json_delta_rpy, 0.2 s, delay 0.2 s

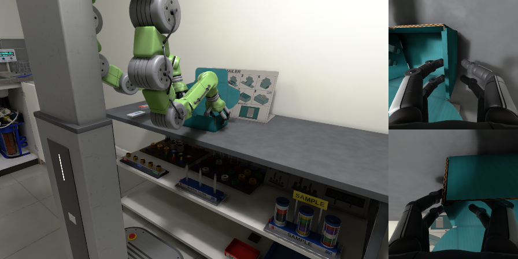R 550 -143 47, 53 3 -85, -6 100 0, 49, tips 18 -21 147, 18 44 146, -18 41 146, -18 -22 147. L 541 87 72, 2 -26 -97, -6 96 -26, 30, tips 19 23 147, 18 -23 147, -18 -23 147, -18 23 147. Base. Camera -468 -758 421, 75 57 -34, 61 -79 0

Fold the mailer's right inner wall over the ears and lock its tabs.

{"right": {"position": {"x": 0.7, "y": -4.0, "z": 0.1}, "rotation": {"roll": -0.4, "pitch": -0.1, "yaw": 0.0}, "grip": 0.24, "thumb": {"thumb_x": 0.0, "thumb_y": 3.1, "thumb_z": 0.0}, "index": {"index_x": 0.0, "index_y": 1.2, "index_z": 0.0}, "ring": {"ring_x": 0.0, "ring_y": 2.8, "ring_z": 0.0}}}
